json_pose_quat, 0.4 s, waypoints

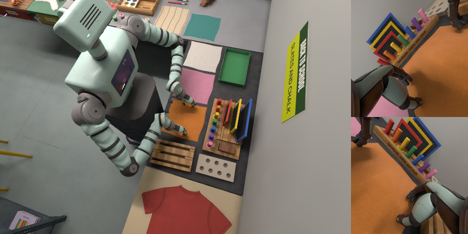R 371 -104 25, 0 0 -100, 100 -3 0, 42, tips 13 12 105, 17 67 105, 4 67 105. L 376 91 25, 0 0 -100, -100 2 0, 42, tips 13 -12 104, 17 -67 105, 3 -67 105. Base. Camera 486 -371 1049, -16 32 -93, 96 28 -6
{"right": {"position": [0.371, -0.104, 0.025], "rotation": [0.001, 0.716, 0.698, 0.000], "gripper": 0.042, "thumb": [0.013, 0.012, 0.105], "index": [0.017, 0.067, 0.105], "middle": [0.004, 0.067, 0.105]}, "left": {"position": [0.376, 0.091, 0.025], "rotation": [0.001, -0.699, 0.715, 0.001], "gripper": 0.042, "thumb": [0.013, -0.012, 0.104], "index": [0.017, -0.067, 0.105], "middle": [0.003, -0.067, 0.105]}, "base": [0.000, 0.000, 0.000]}

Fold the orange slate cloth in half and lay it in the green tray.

{"right": {"position": [0.371, -0.104, 0.014], "gripper": 0.043}, "left": {"position": [0.375, 0.090, 0.012], "rotation": [-0.004, -0.696, 0.718, 0.000], "middle": [0.003, -0.066, 0.105]}}
